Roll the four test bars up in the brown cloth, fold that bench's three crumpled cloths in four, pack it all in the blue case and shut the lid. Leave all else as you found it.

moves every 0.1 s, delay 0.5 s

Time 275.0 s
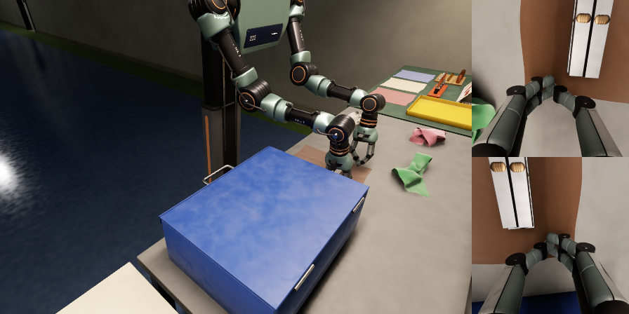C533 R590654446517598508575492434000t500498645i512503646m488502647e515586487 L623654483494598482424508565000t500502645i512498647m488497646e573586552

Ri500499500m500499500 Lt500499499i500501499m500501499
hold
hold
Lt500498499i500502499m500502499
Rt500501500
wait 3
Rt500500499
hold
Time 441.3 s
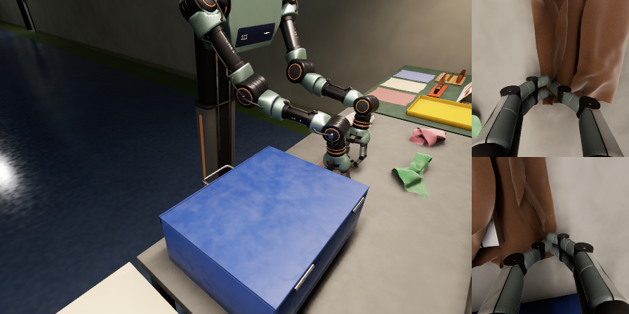C533 R590656447521598502574486434000t500495646i512501646m488504647e512582488 L615655484492599486425503566000t500507646i512493647m488492647e568583552

Lt500477487i500519491m500518491
Lt500474484i500521489m500521489
hold
R500500500
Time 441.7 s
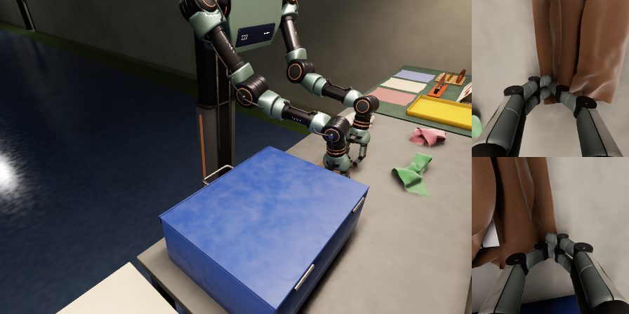C533 R590657447521598503574486434000t500500644i512501646m488495644e512582488 L615655484492599486425503566000t500506647i512494648m488494648e568583552

L500498501
R500499499
R500499499m500489494
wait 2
Lm500520490
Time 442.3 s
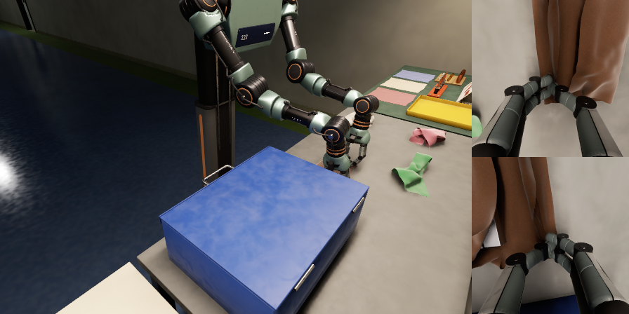C533 R590657447520598503574486434000t500500644i512501646m488495643e513582488 L615655484492599486425503566000t500504646i512495647m488495647e568583552

hold
hold
hold
hold
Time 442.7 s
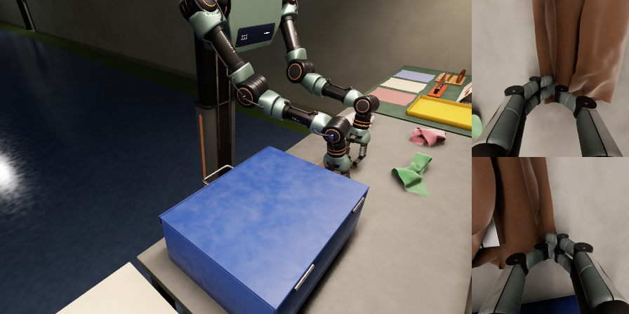C533 R590657446520598503574486434000t500500644i512500646m488495644e513582487 L616655484492599486425503566000t500503646i512495647m488495647e568583552

hold
hold
hold
hold
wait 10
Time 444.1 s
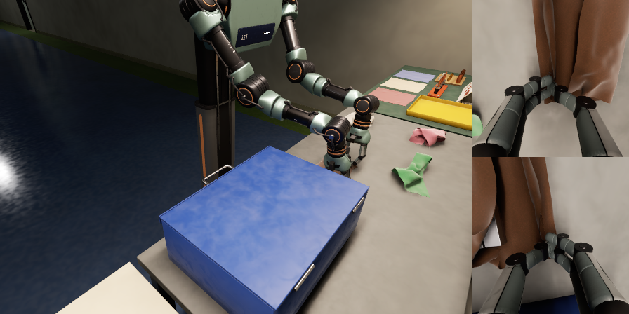C533 R590657446521598503574486434000t500500644i512500646m488495644e513582487 L616655484492599486425503566000t500503645i512496647m488495647e568583552

hold
hold
hold
hold
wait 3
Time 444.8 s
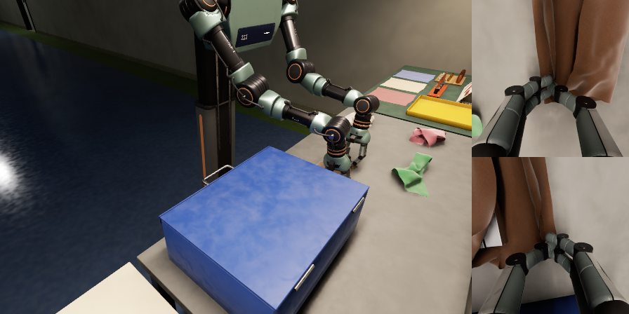C533 R590657446521598503574486434000t500500644i512500646m488495644e513582487 L616655484492599486425503566000t500503645i512496647m488495647e568583552

hold
hold
hold
hold
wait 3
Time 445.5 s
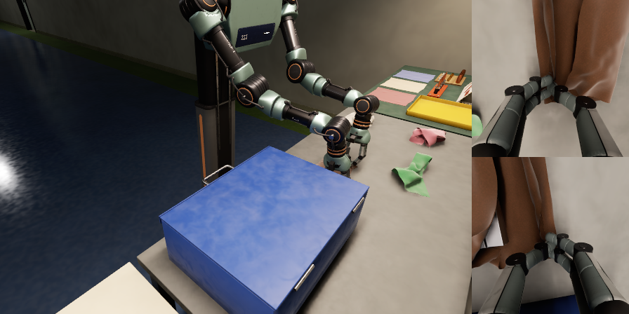C533 R590657446521598503574486434000t500500644i512500646m488495644e513582487 L616655484492599486425503566000t500503645i512496647m488495647e568583552

R499495501501500501500 L499494500500500501500
R499490501503500501500 L499490500500500502500
R499487501504500501500 L500488500500500503500
R498487502504499502500 L500489501501500503500
R498486502504499502500 L500488501501500502500
R498487501504500502500 L500489501500500502500
R498492501 L499493501500500502500
hold
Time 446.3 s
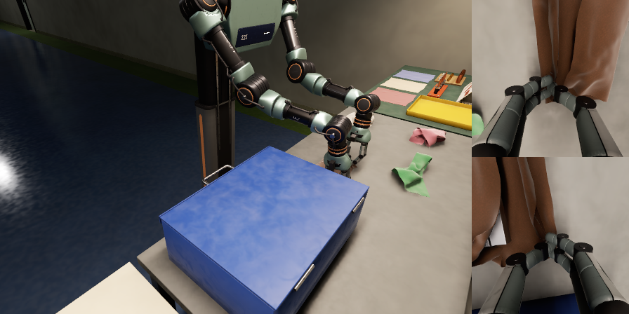C533 R590654446520598505574489434000t500500644i512500646m488495644e513582486 L615653484490599486425502566000t500503645i512496647m488495647e569582552

hold
hold
hold
hold
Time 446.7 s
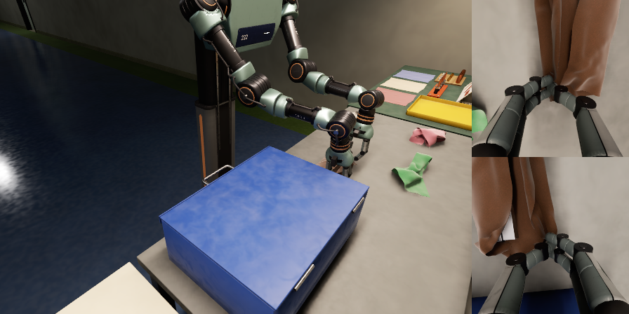C533 R590649447517598511575494434000t500500644i512500646m488495644e514580485 L616649484487598487425499566000t500503645i512496647m488495647e570582551

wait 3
R495490502503499502500t500517489i500484491m500491494 L495494502500500502500
R490481504506499504500t500504495i500496496m500502499 L490489503500501504500
R489478504507499504500t500485501i500514500m500520503 L486489504500501505500
R488481505507499504500t500474502i500521500m500527503 L485491505501501506500
R489484505507499504500t500475503i500518501m500525504 L485494506502500506500
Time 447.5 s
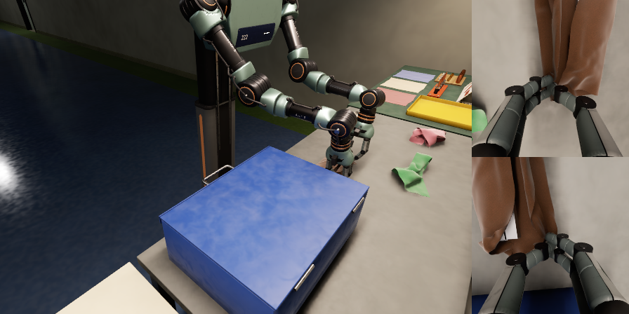C533 R590649447517598511575495434000t500500644i512500646m488495644e514580485 L616649484486598487425498566000t500503645i512496647m488495647e571582551

R489487506507499504500i500516501 L485497506502500507500t500477486
R490489505506499504500m500513502 L485500507502501507500
R491491505505500503500 L486501508502501506500
R492494505504500503500m500505500 L486502508502501506500
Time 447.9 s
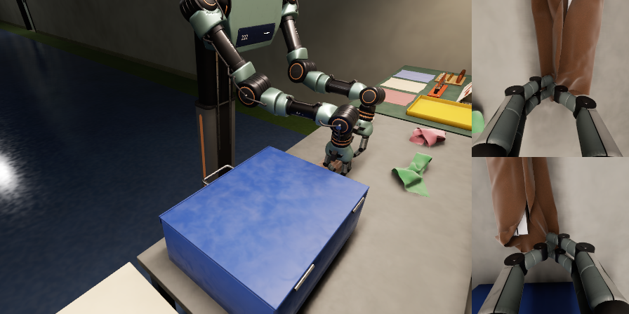C533 R586643448512598519576503435000t500498642i512505645m488497642e514580483 L612645486480597487425494566000t500503645i512496647m488495647e569583552

R493497506503499503500 L488503507503500505500
R494498506503499503500 L489504508503500505500
R494499506502500503500 L489504507503501504500
R494499505502500503500 L489504508503501504500
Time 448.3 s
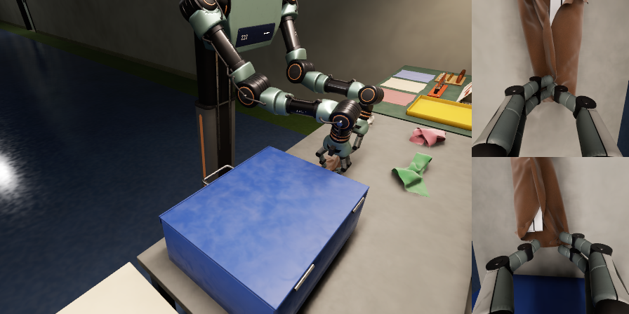C533 R582638450506596528576513436032t500474645i512524647m488522647e514580481 L605645488471595490427485567000t500503645i512496647m488495647e568583553

R494499505502499503500 L489504507503501504500
L493503505
R498499502
hold
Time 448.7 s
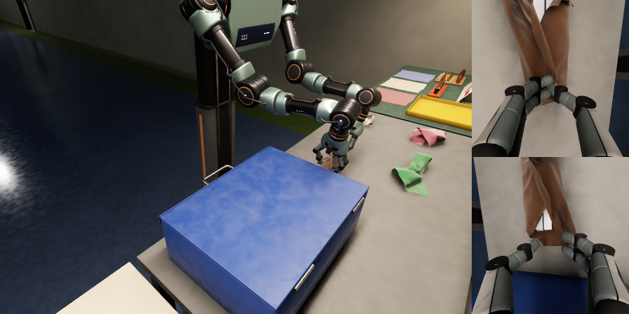C533 R579637453502595532576519438034t500474645i512525647m488526647e513580481 L600646491464593494429477566000t500503645i512496647m488495647e567584553

hold
hold
L496499504502500502500
L492499507503501504500t500484490i500513493m500514492
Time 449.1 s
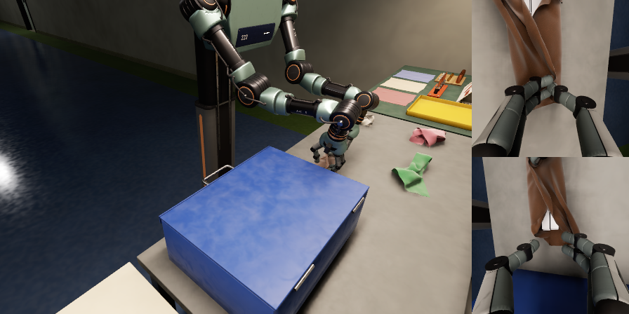C533 R577637454499594534575523439034t500474645i512525647m488526647e514580481 L597648493460592498431472566000t500503645i512496647m488495647e567584553

L490499509504501505500t500499497i500501497m500501497
L490499509505501505500t500511500i500491499m500492499
L490499508505501504500t500514501i500489500m500490500
L491499508504501504500t500514502i500489501m500490501
L493496507t500506501i500494501m500495501
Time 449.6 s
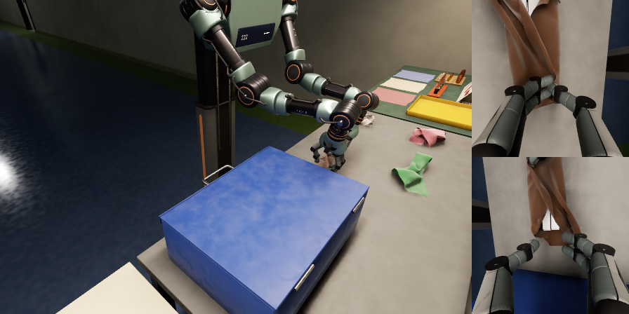C533 R578637454499594534575523439034t500474645i512525647m488526647e514580481 L596648494458591500432468566000t500503645i512496647m488495647e567584553

L498492505501500501500t500501500i500499500
L506485501500500499500
L516479496498500497500i500501500
L525479492496499494500
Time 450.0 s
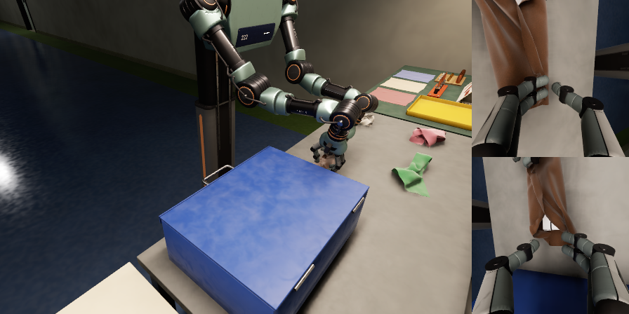C533 R578637454499594534575523439034t500474645i512525647m488526647e514580481 L592648498452588506435460564012t500515646i512486646m488486647e567584553

L532483490494499492500
L536487488494499491500
L532490489494499492500
L521493493496499494500
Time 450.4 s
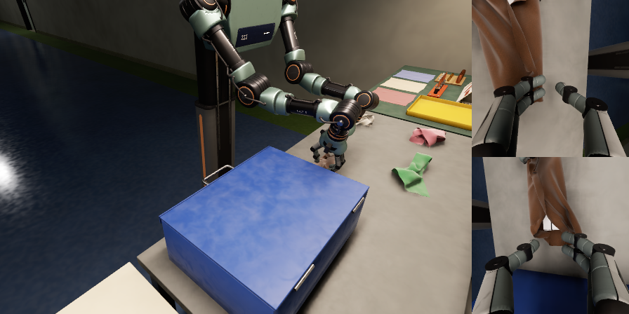C533 R577637454499594534575523439034t500474645i512525647m488526647e514580481 L594643498453588506435461565015t500517646i512485646m488484647e568584553

hold
hold
hold
hold
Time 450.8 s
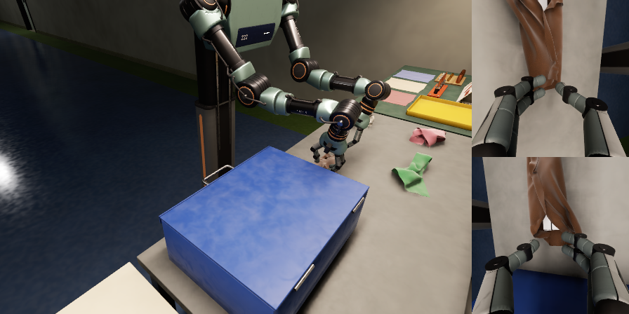C533 R578637454499594534575523439034t500474645i512525647m488526647e514580481 L609637493464593498430474566015t500516646i512485647m488484647e575581552

hold
L499500500
hold
hold
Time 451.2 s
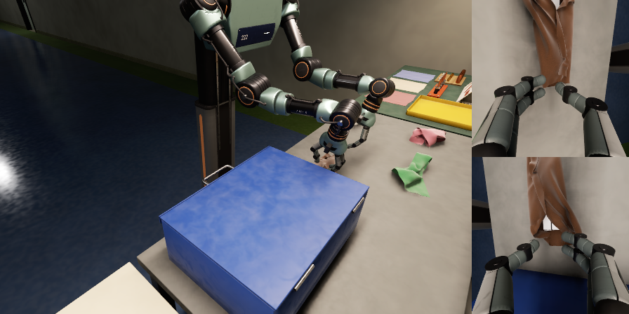C533 R577637454499594534575523439034t500474645i512525647m488526647e514580481 L611637492466594496429477566015t500516646i512485647m488484647e575580552

hold
B496500500
B483499500
B467498500
B455498501
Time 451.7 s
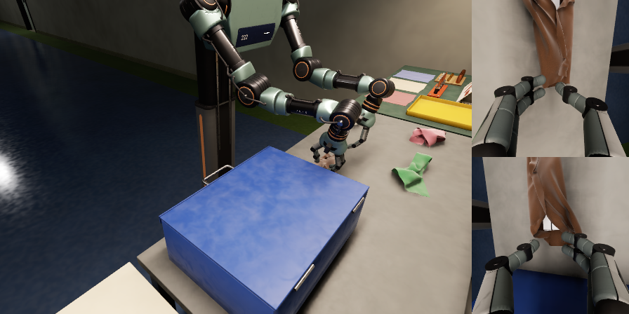C533 R578637454499594534575523439034t500474645i512525647m488526647e514580481 L611637492466594496429476566015t500516646i512485647m488484647e575580552

L493495505 B452498501
B458498501
B473498501
hold
hold
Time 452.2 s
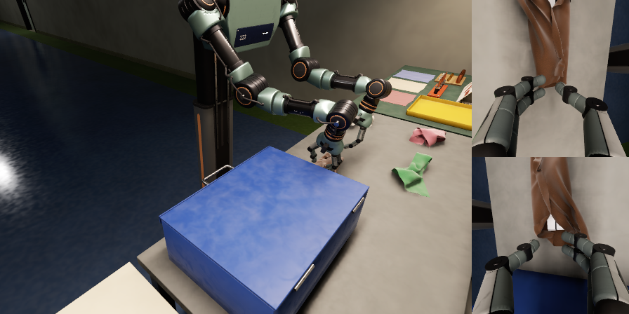C533 R572638459498594534575524439034t500474645i512525647m488526647e504580489 L605638496465594497429476566015t500516646i512485647m488484647e566581559

hold
hold
hold
hold
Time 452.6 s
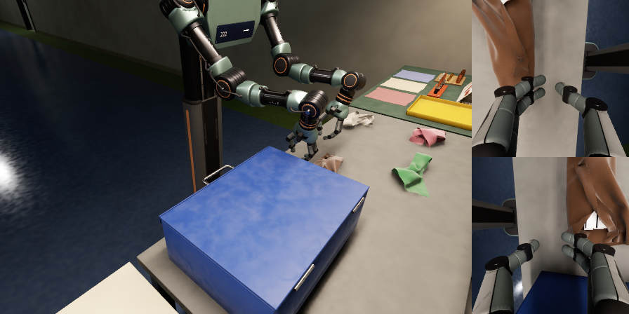C533 R557636471499594533576522439034t500474645i512525647m488526647e495579496 L590636509466594496428477566015t500516646i512485647m488484647e557580567

hold
hold
hold
hold
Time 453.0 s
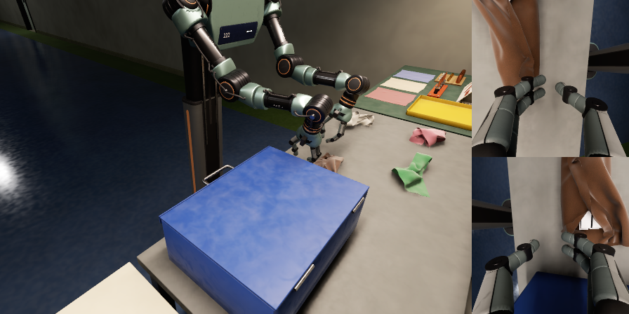C533 R561637468498594534576524439034t500474645i512525647m488526647e496580496 L594638506465594497429476566015t500516646i512485647m488484647e557580566

hold
B501501506
B504503519
B508505535
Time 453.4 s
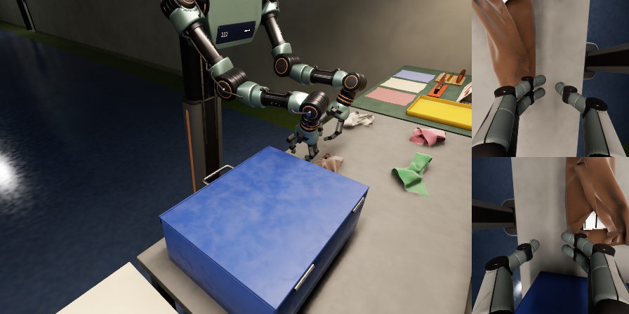C533 R559637469499594534576523439034t500474645i512525647m488526647e496580496 L592637507466594496429477566015t500516646i512485647m488484647e557580566

B512507549
B515509561
B516510568
B516510572
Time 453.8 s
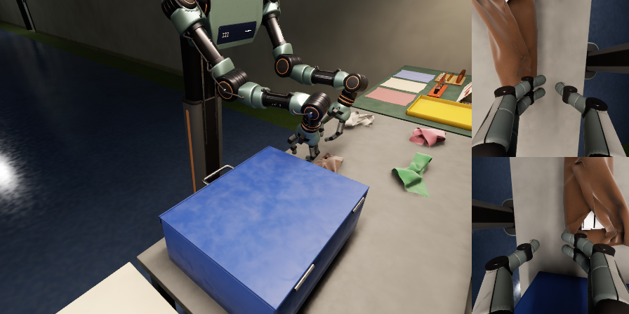C533 R561637470498594534576523440034t500474645i512525647m488526647e498580496 L593637508466594496428477565015t500516646i512485647m488484647e558580568

B516511573
B516510569
B515509563
B512507551
